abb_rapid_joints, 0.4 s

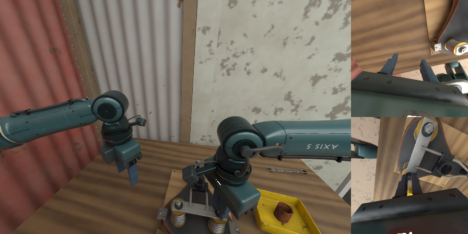R joints 108 28 -94 123 -74 86 -29, 324 -58 142, 1 0 -100, 84 54 1, 12. L joints 100 56 -80 125 105 -102 -138, 353 204 175, 1 0 -100, -49 -87 0, 60. Torso joints 326. Base. Camera 120 17 470, 90 17 -40, 18 -98 0
T_ROB_R: MoveAbsJ [108.2,28.3,-93.8,122.5,-74.3,85.7,-29.5], vmax, fine, tool0;
T_ROB_R: g_MoveTo 12.2;
T_ROB_L: MoveAbsJ [99.6,55.7,-79.5,124.5,104.9,-101.8,-138.2], vmax, fine, tool0;
T_ROB_L: g_MoveTo 60.4;
Set_torso [326.0];
Set_base [0.0,0.0,0.0];

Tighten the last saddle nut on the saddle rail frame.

T_ROB_R: MoveAbsJ [114.0,27.5,-99.5,122.4,-71.5,80.6,24.7], vmax, fine, tool0;
T_ROB_R: g_MoveTo 0.2;
T_ROB_L: MoveAbsJ [99.6,55.7,-79.4,124.4,105.0,-101.9,-138.3], vmax, fine, tool0;
Set_torso [325.2];
Set_base [-0.2,0.1,0.0];
